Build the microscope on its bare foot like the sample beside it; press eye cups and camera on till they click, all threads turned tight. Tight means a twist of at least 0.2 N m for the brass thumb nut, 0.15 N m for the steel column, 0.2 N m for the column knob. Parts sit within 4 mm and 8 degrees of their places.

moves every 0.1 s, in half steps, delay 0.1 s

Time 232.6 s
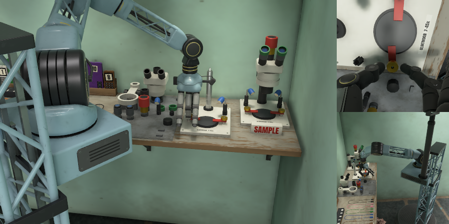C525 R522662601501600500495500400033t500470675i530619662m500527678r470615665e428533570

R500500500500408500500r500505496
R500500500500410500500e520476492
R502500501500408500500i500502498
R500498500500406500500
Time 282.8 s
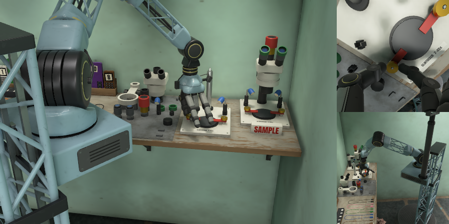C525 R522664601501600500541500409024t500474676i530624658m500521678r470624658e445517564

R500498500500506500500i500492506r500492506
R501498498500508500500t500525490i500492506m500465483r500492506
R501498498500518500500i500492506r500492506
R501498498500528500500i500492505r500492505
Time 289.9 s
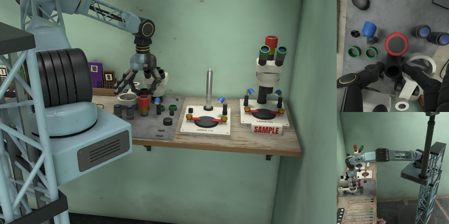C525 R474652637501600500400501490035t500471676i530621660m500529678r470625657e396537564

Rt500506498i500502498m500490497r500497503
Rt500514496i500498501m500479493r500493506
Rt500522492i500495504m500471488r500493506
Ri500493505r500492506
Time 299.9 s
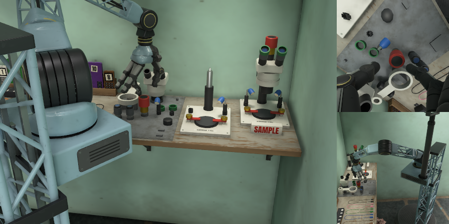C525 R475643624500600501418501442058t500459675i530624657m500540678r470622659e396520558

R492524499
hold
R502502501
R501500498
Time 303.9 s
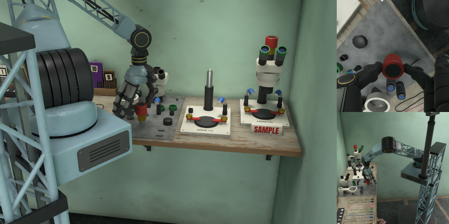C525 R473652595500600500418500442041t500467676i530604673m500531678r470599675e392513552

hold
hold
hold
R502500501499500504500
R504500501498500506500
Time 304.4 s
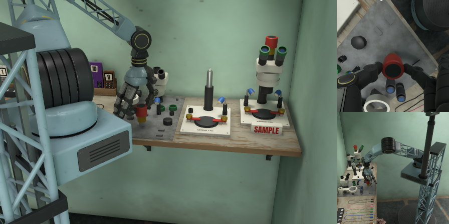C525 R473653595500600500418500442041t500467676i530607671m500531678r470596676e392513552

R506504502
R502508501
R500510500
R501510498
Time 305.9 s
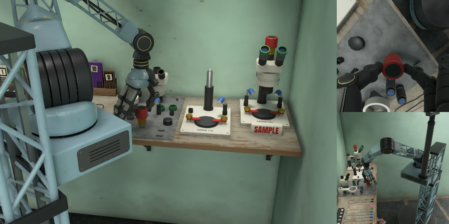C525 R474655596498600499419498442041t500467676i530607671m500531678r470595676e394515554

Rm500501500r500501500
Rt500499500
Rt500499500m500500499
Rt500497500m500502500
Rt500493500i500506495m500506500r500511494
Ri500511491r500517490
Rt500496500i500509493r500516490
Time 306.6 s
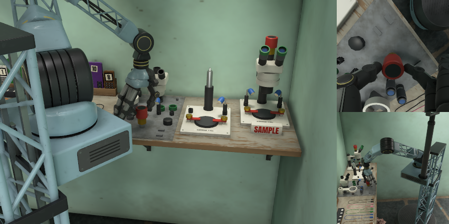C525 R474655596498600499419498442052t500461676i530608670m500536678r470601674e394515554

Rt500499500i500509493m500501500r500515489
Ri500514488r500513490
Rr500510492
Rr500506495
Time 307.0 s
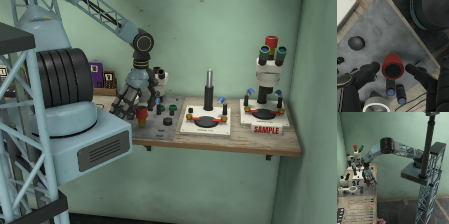C525 R474655596498600499419498442057t500459676i530616665m500539678r470620661e394515554

R500496500i500509492
R500488500i500508493
R500474500i500505496r500501499
R501458498i500503497
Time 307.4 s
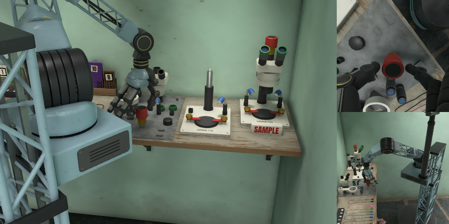C525 R474654596498600499418498442057t500459676i530623658m500539678r470624657e394513553

R501450498
R500458500
R500474500
R500488500
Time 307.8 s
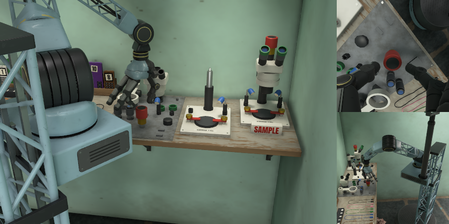C525 R474645596498600499418498442057t500459676i530625657m500539678r470624657e393508550

hold
hold
hold
R507492509500508500500t500502500m500497500
R514486520500520500500t500506500m500494500
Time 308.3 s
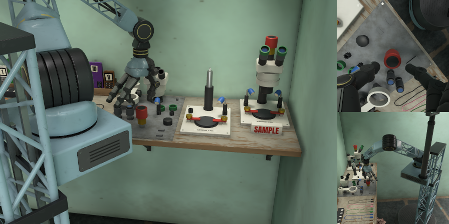C525 R474644596498600499418498442057t500459676i530625656m500539678r470624657e393508550

R529486543500542500500t500509500m500491500
R539492563501560498500t500505500m500494500
R548496577499572497500t500505500m500494500
R548500577499574497500t500501500i500499501m500498500
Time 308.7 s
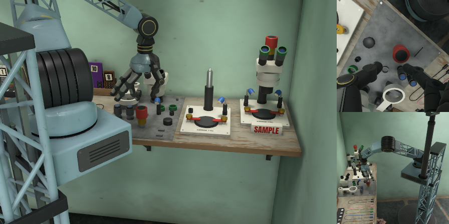C525 R480642605498600500404498471042t500466676i530625656m500531678r470624657e395516556

R544506567501566498500t500507498i500497503m500490497r500497503
R535514555503552497500t500501500i500500501m500499500r500501500
R520520533503532499500t500502500m500497500
R510524514t500507498i500498502m500490497r500496503
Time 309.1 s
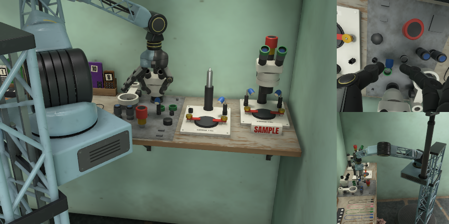C525 R487643617500600500400500510032t500470675i530624658m500524677r470624658e399525561

R502516501t500501500i500501499m500502500r500499500
Rt500500501r500501499
R498500499501500498500i500502498
R500500500m500503501
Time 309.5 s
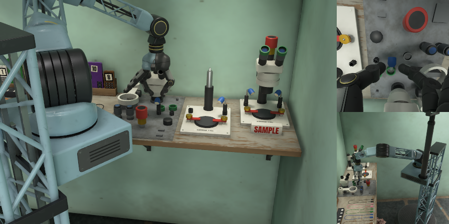C525 R488646619500600500401500516031t500471675i530623658m500526677r470624657e400528563

Ri500502498
hold
R501504498i500503497
R501514498
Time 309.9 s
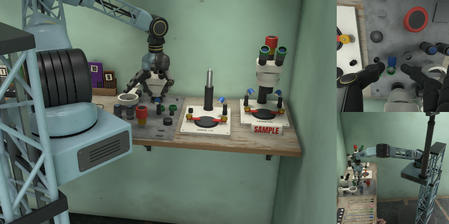C525 R488646619500600500401500516034t500470676i530623659m500527678r470625657e400528563

R503526499e499522508
R503536499
R501538498
R500530500
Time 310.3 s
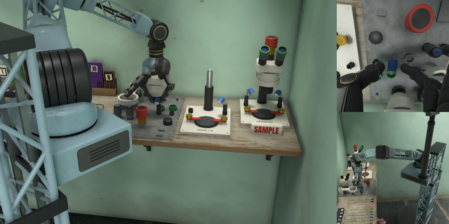C525 R489653619500600500401500516034t500470676i530622659m500527678r470625657e400533564

R500518500
hold
hold
hold
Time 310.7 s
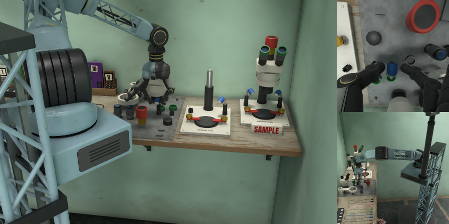C525 R489655619500600500401500516034t500470676i530622659m500527678r470625657e400534565

Rt500502500i500502498m500499500
Rt500506500m500495500
hold
Rt500505500i500503497m500495500
Rt500506500m500495500
Rt500505500m500495500
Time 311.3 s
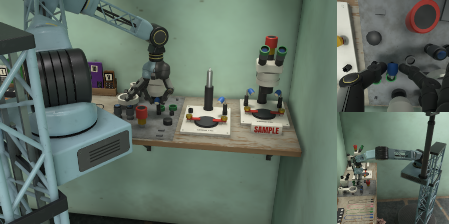C525 R489655619500600500401500516024t500475676i530621660m500523678r470625657e400534565

Rt500501500m500499500
Rt500504498i500503498m500493497r500497502
Rt500508496i500499501m500486494r500493506
Rt500512495i500494505m500482493r500493506
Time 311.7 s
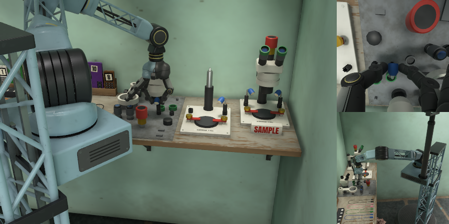C525 R489655619500600500401500516020t500478676i530622660m500521678r470623658e400534565

R500498500t500511496i500492506r500492506
R500484500i500491507r500492506
R503466499500498500500i500493505r500492506
R520444497500490500500i500492505r500492505
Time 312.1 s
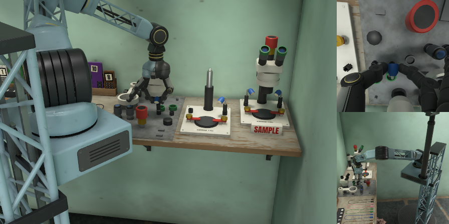C525 R489652619500600500401500515018t500478675i530612667m500520677r470612666e400532564

R544434497500478500500r500492505
R584446497499460502500i500494503r500492505
R614466497497446501500i500494503r500492505
R632488495497438501500i500493504r500492504
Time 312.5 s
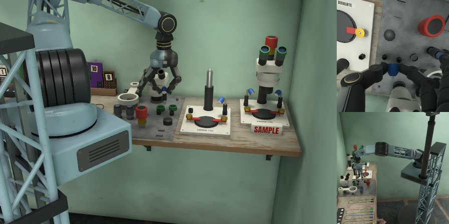C525 R503642618500600499400500491018t500478675i530604672m500520677r470603673e412526565

R627498496498436499500i500493503r500494503
R609506493500444500500
R587512496500458500500i500496502r500496502
R552518498500474500500
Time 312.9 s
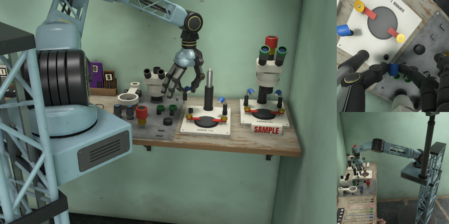C525 R524642617500600498410499456018t500478675i530597675m500520677r470597675e428527568

R523520500
R504514500
R500504500501500498500
hold
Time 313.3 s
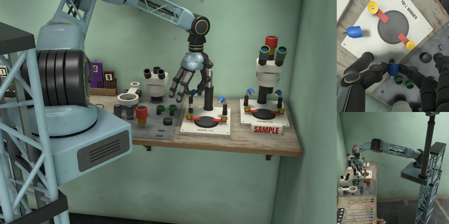C525 R529646617500600498414499449018t500478675i530595676m500520677r470595677e435529569

hold
hold
hold
R502502501497500503500
R501504503
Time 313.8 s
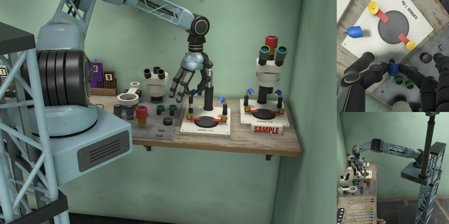C525 R529645617500600497414499449018t500478675i530595676m500520677r470595677e435530569

R503508503
R500510500
R499512497
R500512500
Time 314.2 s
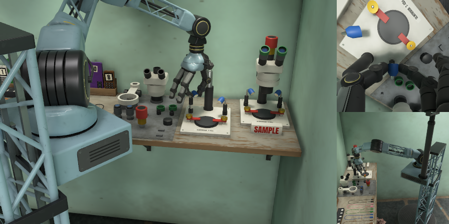C525 R529647617499600496414498449018t500478675i530595676m500520677r470595677e436531570

R500512500
R500512500
R501512498
R501510498
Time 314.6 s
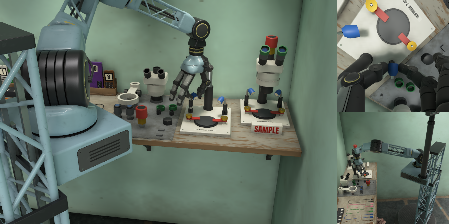C525 R529650617499600496414498449018t500478675i530595676m500520677r470595677e436532570

R501510498
R500510500
hold
R500500500
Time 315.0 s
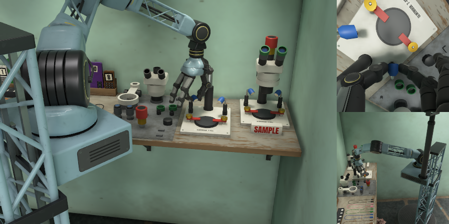C525 R529652617499600496414498449018t500478675i530595676m500520677r470595677e437534571

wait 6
Rt500507498i500499500m500489497
Rt500502499i500499500m500497499
Rt500499500i500501500m500501500
Ri500501500
Rt500499500
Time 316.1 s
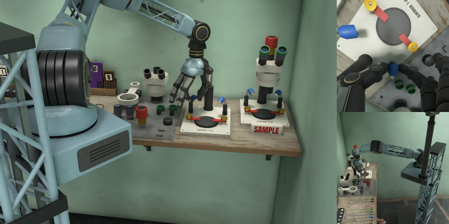C525 R529652617499600496414498449022t500477676i530596676m500522678r470595677e437534571

Rt500499500m500501500
Rt500496500m500503500
Rt500491500i500512493m500508500r500512493
Rt500489500i500520488m500511500r500519490
Rt500491500i500520487m500508500r500523486
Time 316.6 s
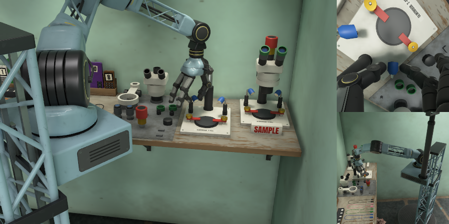C525 R529652617499600496414498449032t500472676i530601673m500527678r470600674e437534571

Ri500516489r500516489
Rt500496500i500511492r500507494
Ri500507494r500505496
Rt500497500r500505496
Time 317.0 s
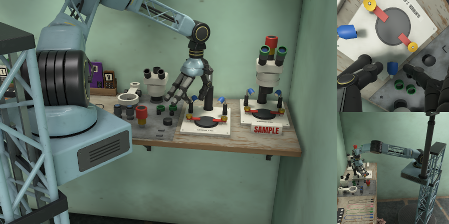C525 R529652617499600497414498449044t500466676i530622659m500533678r470618663e436533571

R502494501t500497500i500503497
R502478501t500497500i500505496r500505496
R498458499t500497500
R486436493503502503500i500503497
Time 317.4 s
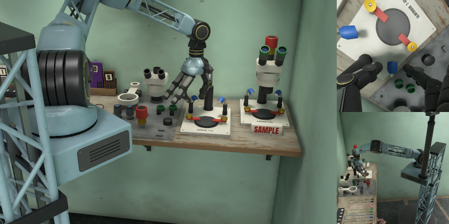C525 R529650617499600497414498449045t500465676i530623658m500533678r470624658e436533570

R462432482507508505500r500502498
R426452462514518507500t500501500
R397482445518524509500
R381504435522528510500
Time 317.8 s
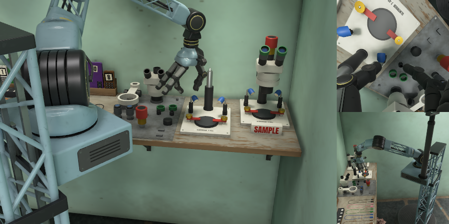C525 R519639612496600504410498456047t500463676i530625657m500533678r470623659e430521566

R379514436524530509500e428422446
R376518448524530509500e431430445
R378518472525530507500e436444449
R390516521526528505500e442468462
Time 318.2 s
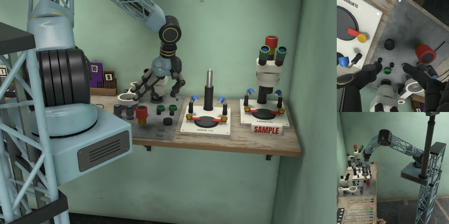C525 R494642602493597523403499475046t500464676i530625657m500533678r470623659e415504555

R406516565524528505500e446492480
R420514601520524503500e453514495
R432514616521522501500e456526503
R436512621522520499500e457534506
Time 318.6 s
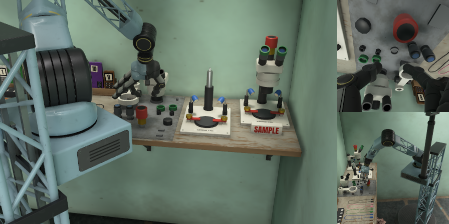C525 R474645619498591541400500496046t500464676i530625657m500533678r470623659e402503550

R436512621522520499500e457538508
R436512621520520499500e454544509
R441514615520520499500e455548511
R449518598518516498500e460550511
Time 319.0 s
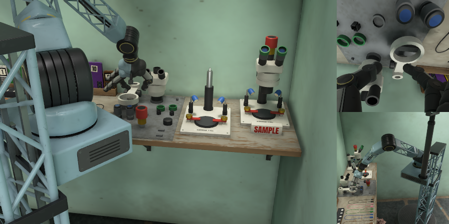C525 R464647640504586550400500509046t500464676i530625657m500533678r470623659e395508551

R462522574514512497500e468546512
R480526542e477542511
R492522521504502500500
hold
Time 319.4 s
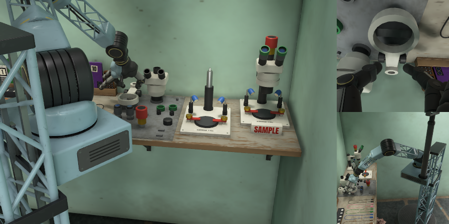C525 R457653652510582556401501517046t500464676i530625657m500533678r470623659e389518554

hold
hold
hold
R502518501
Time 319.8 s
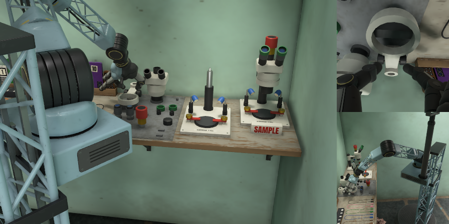C525 R457653653510582557401500516046t500464676i530625657m500533678r470623659e389519554

R500534500
R500544500501500498500
R500536500
R501522498
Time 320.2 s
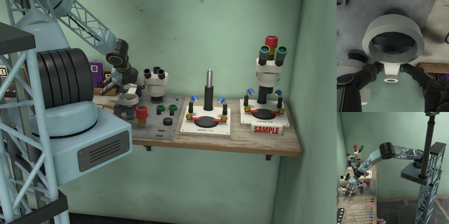C525 R457659653510582557401501516046t500464676i530625657m500533678r470623659e388523556

hold
R500502500
hold
hold
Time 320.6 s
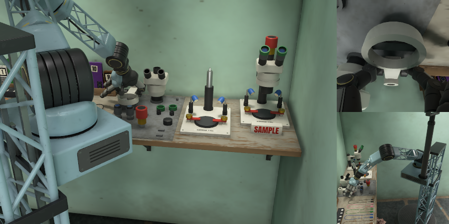C525 R457661653510582557401501516046t500464676i530625657m500533678r470623659e387526557

hold
Rm500499500r500502498
Rm500496500
hold
Rm500496500
Rm500496500
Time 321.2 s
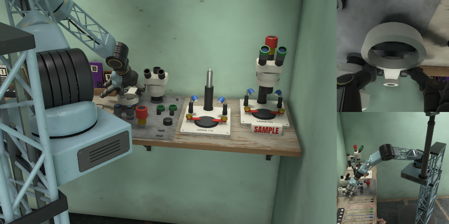C525 R457661653510582557401501516042t500464676i530625657m500529678r470622659e387526557

Rm500496500
Rm500496500
Rt500501500m500499500
Rt500514496i500496503m500481493r500501499
Rt500525492i500493506m500466485r500496503
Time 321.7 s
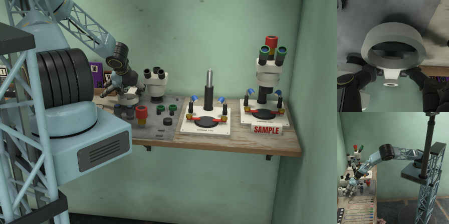C525 R457661653510582557401501516038t500465676i530624658m500526678r470622660e387526557

R500496500t500522493i500493506m500469487r500492506
R500482500t500515496i500492506m500477491r500491507
R500462500t500516495i500492506m500475490r500495504e502470488
R503424499t500520494i500492506m500470487r500498501e509440476
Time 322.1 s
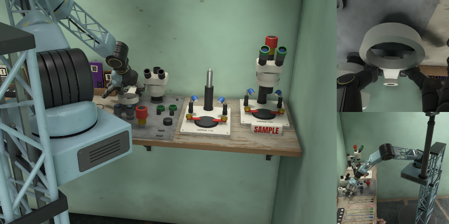C525 R457660653510582557401501516032t500468675i530615664m500524677r470610669e387525556

R501394498t500524492i500492505m500465483e516414463
R501370498t500527490i500492505m500460480r500499500e524396453
R501362498t500530488i500492505m500456476r500496503e526394446
R510360495t500533486i500492505m500452472r500494504e527400444
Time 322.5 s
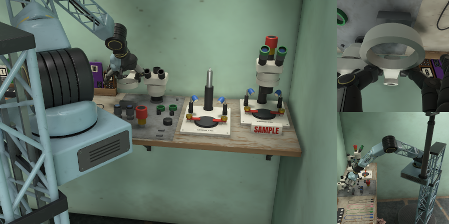C525 R457640653510582557401501516032t500469675i530606671m500524677r470608670e390510550

R523366489i500493504r500495503e527412444
R552388474500498500500t500532487r500501499
R582414462r500501499
R608444450502498501500i500498500r500499500
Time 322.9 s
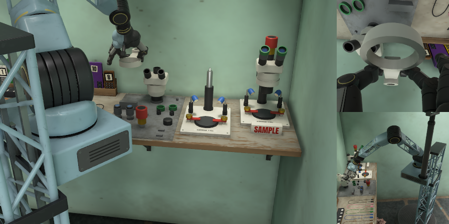C525 R466614648510582556401501515031t500469675i530598675m500524677r470605672e398490538

R618462445502498501500e565468496
R619474442502496501500i500498501r500496502e565478503
R619476442i500498501r500496502
R622476440501498498500
